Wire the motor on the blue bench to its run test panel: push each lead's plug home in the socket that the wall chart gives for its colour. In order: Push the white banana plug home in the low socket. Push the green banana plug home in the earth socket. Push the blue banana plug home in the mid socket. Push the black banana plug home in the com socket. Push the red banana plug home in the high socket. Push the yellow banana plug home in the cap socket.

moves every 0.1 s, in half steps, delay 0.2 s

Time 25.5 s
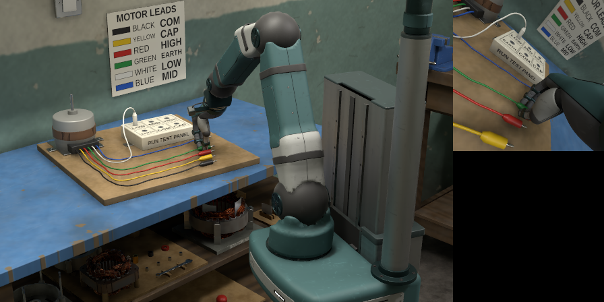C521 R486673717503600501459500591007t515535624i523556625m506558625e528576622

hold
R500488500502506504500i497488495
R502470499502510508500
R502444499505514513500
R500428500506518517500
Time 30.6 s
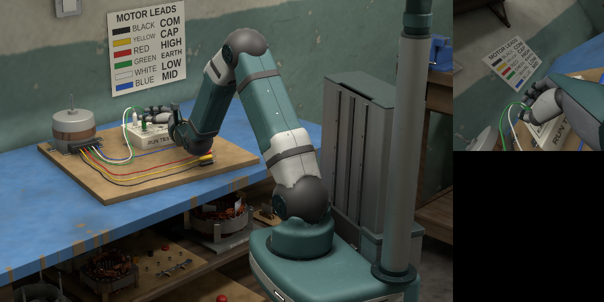C521 R446655728407504536536500593018t515530625i524563625m506564626e513587636

hold
Ri500495500m500494500
Rt500506500i500495500m500500499
Rt500505500i500495500
Rt500505500i500495500
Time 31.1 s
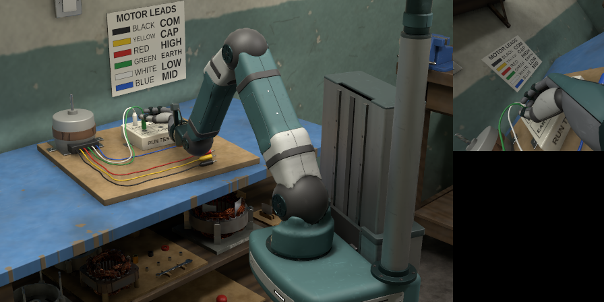C521 R446655728407504536536500593008t515536625i524559625m506560626e513587636

Rt500500499i500495500
Ri500494500
Ri500493499
Rt500502499i499497499
Rt500510498i498496498m500497499
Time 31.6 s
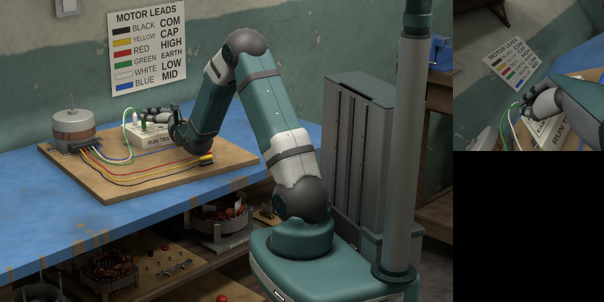C521 R446655728407504536536500593004t515538624i525552626m506561625e513587636

Rt501513496i498496497m500496498
R498502501i499497498
R500508500t501513496i499496498m500496499
R500512500500500500500
R500516500t501514496i499495498m500496499
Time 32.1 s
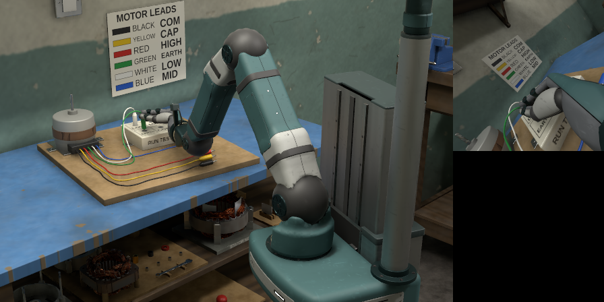C521 R446656728407504536536500593000t516539624i523549625m506560624e513587636

R500520500t501517494i498494497m500494498
R500522500t500519493i497492497m499492497
R498526501t500522491i497491496m499491496
R498526501t500523490i497489495m499489495
R497528499t501524489
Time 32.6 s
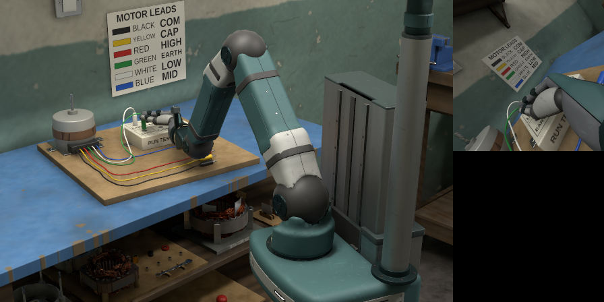C521 R446657728407502536536499593000t517541625i524549625m506560625e512588637

R497528499t500525489m499488495
hold
R498524501
hold
hold
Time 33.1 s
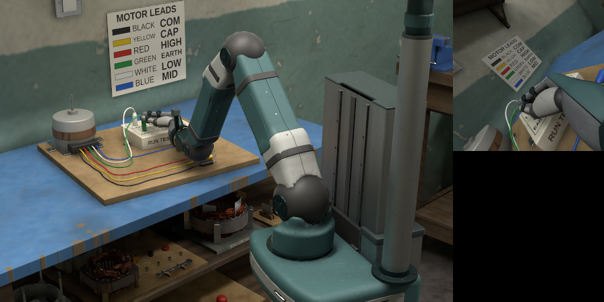C521 R446658728407502536536499593000t520543624i527551626m507561626e512589638

R498512501497500499500
R502504499498500501500t497515494i495492497m499491496
R513498495500502500500t496499498i497502499m500497498
R526494489498504496500t496493500i498506500m500497500
R539484489499506485500t497487500i498512499m500502500
R547474492501506470500t499488501i499511500
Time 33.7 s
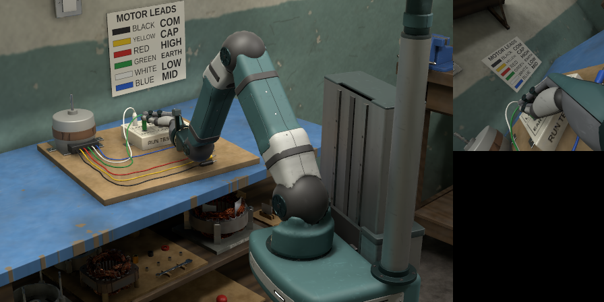C521 R447657727407501537537499593000t518543624i526552626m506561625e512589638

R545470500499504453500t499493501i499506500
R539470510498502438500
R536470513497496432500
R537472515496492430500t500501500
R535476516494488431500
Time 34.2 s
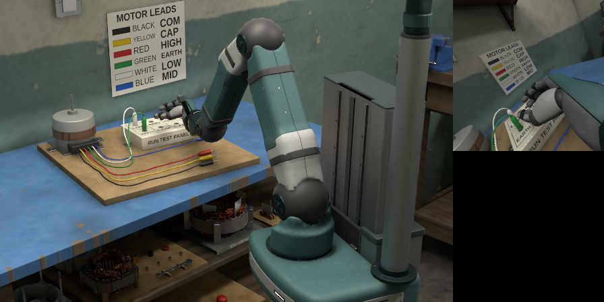C521 R457653727412525540538489592017t515531624i524563625m506562625e522579627

R538482517492484432500
R539490519491482435500
R541496519490478436500
R541506519486474437500
R541512519485470440500
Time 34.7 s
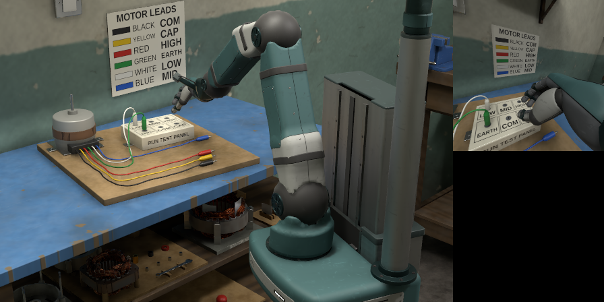C521 R469649731444578529514475596016t515531624i524562625m506563625e529574618

R542516521484466443500
R542518521484464446500
R536530518484468456500
R527542513488474468500
R514540506494484483500
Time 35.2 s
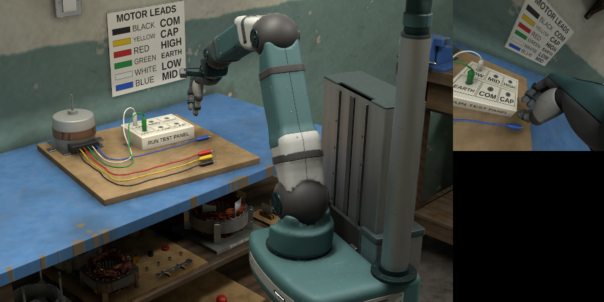C521 R480652735484598509479488597016t515531624i524562625m506563625e528577626

R505530502
R502518499500500500500
R503510501
hold
R500500500
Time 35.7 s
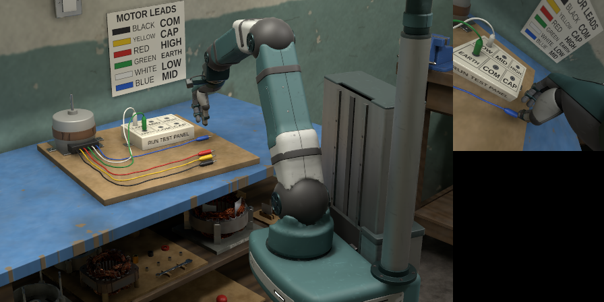C521 R485661736503600501463500593016t515531624i524562625m506563625e526581632

hold
hold
R497490499503506505500t500498500i500501500m500501500
R494480496505514515500
R487466493508524525500
R484456490512530537500i500501500
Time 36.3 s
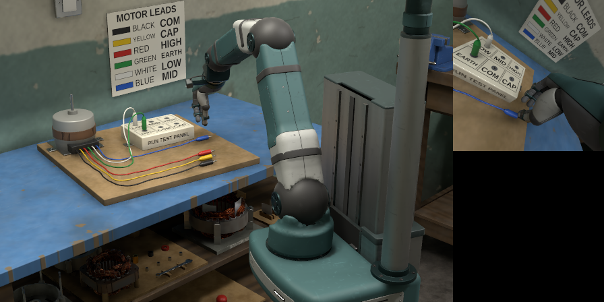C521 R485660737500600502466498594017t515531624i524563625m506563625e527580631

R478452487515534546500
R471456483516536553500
R465468484514534558500
R462482483513530561500
R457496482511526562500
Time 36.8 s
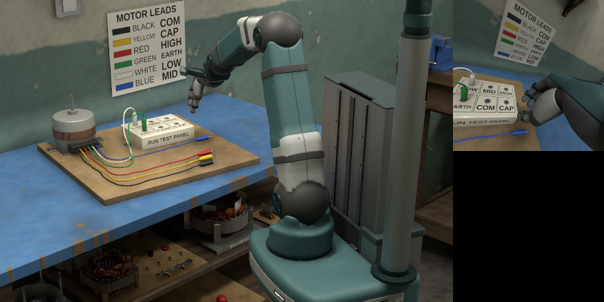C521 R479650734469594517495481598019t515530624i524564626m506564625e529575621

R452504482510520564500
R451510482507516566500
R451510482506512569500
R451510482504508570500
R452514484503504568500
